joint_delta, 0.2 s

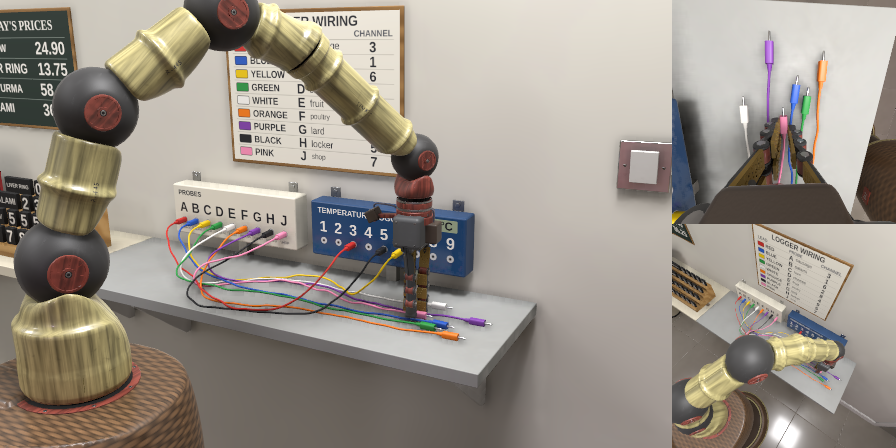R joints 34 18 28 86 0 48 52, 526 -332 26, 0 0 -100, -100 -7 0, 11. Torso joints 146. Base. Camera -637 -837 549, 83 48 -28, 49 -87 -3

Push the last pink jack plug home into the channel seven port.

R492484484496500532419489
